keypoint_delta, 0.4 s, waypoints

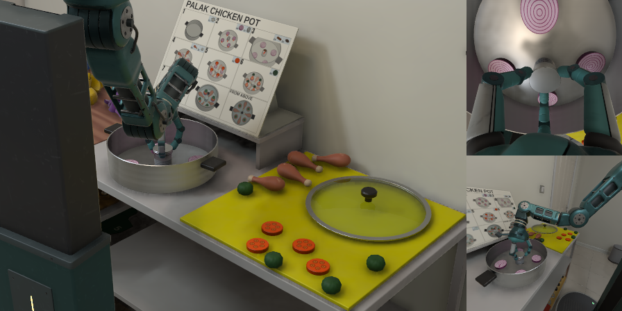R -189 916 1831, 0 100 0, 90 0 -44, 48, tips 0 -31 152, 29 17 152, -28 16 152. Base. Camera 978, 0 46 89, 100 -1 0

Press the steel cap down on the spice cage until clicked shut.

R500492500514501494486501507t500522491i471484486m529484486
